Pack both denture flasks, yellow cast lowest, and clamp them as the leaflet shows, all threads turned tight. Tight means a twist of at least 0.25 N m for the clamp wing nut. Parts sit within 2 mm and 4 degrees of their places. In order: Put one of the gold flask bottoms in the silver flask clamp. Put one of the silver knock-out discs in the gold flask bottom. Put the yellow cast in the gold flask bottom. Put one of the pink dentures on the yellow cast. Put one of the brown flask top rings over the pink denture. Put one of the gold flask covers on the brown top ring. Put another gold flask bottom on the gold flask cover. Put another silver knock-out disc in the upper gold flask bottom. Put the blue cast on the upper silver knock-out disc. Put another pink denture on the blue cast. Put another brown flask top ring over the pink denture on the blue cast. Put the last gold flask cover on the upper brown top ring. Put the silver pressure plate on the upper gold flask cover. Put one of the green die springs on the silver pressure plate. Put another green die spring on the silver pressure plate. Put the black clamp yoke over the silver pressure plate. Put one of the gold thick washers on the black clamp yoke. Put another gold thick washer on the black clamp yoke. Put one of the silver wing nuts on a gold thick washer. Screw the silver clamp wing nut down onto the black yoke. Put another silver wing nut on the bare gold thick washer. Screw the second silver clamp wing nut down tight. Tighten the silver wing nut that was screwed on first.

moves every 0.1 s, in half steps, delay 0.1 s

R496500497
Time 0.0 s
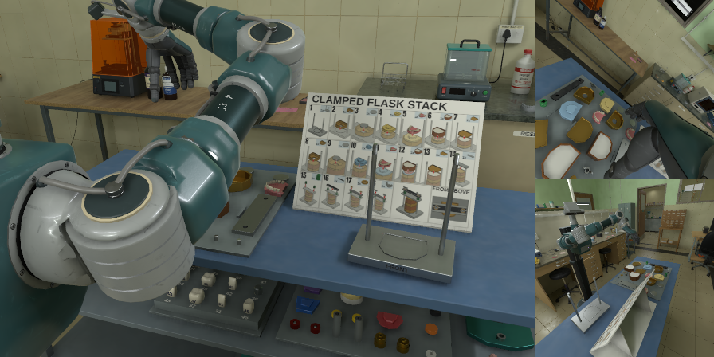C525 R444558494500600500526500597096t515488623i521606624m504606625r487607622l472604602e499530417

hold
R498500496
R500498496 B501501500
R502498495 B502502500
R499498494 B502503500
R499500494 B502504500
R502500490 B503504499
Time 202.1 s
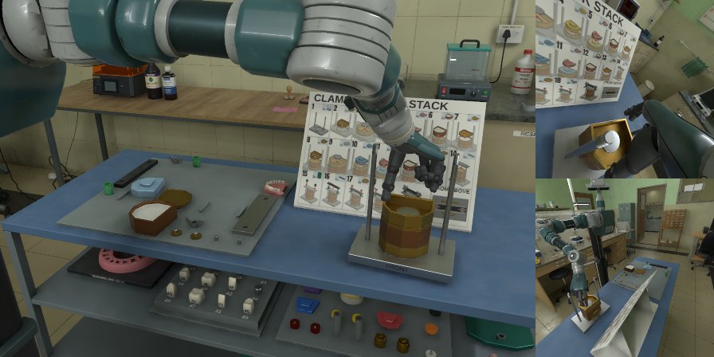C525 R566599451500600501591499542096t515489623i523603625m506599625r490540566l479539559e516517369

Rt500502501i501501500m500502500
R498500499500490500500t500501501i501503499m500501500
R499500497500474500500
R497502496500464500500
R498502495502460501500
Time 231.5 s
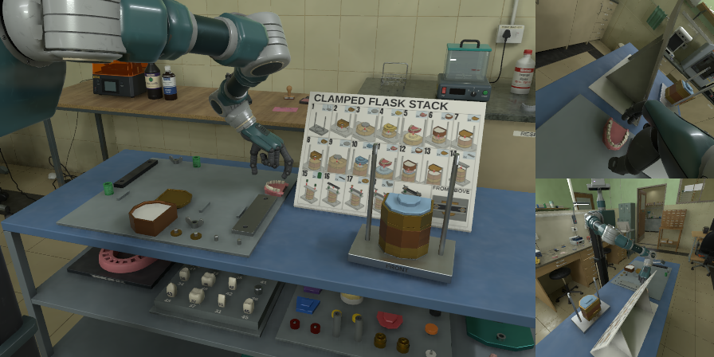C525 R499623529500600500596500473069t515505625i524588625m506589625r490540566l478539560e495532468

hold
hold
hold
R499498497
R500496496
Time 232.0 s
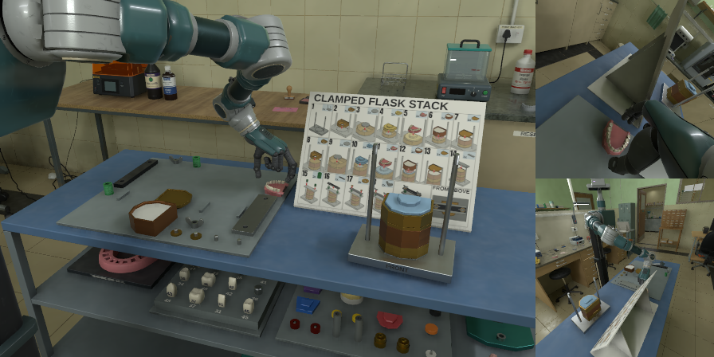C525 R500625529500600501596500473069t515505625i524588625m506589625r490540566l478539560e495533467

hold
hold
hold
R499516497500498500500
R500534496499498502500
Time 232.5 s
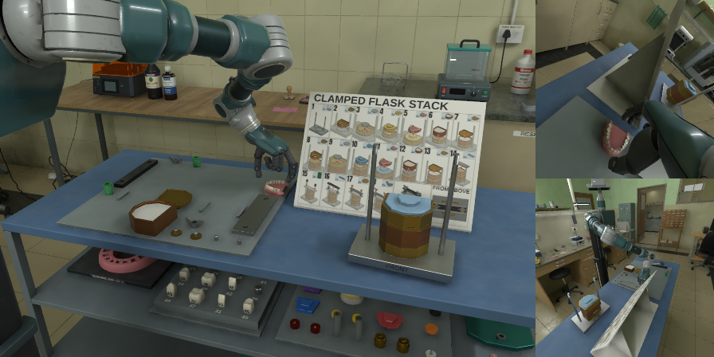C525 R501624528500600501596500473069t515505625i524588625m506589625r490540566l478539560e495533467

R498544495
R498538499
R496524498
hold
hold
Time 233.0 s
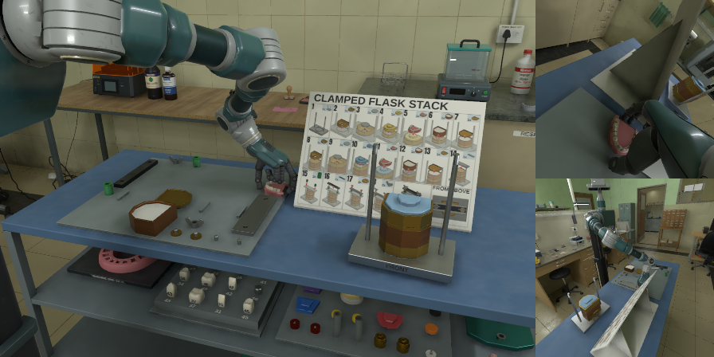C525 R501633528499600500596501474068t515505625i524588625m506589625r490540566l478539560e493538467

hold
Ri500498500m500497500
Rt500503500i500496500m500495500
hold
Ri500495500m500499500
Rt500503500i500495500
Ri500501500
Rt500503500
Rt500503500
Rt500504500
hold
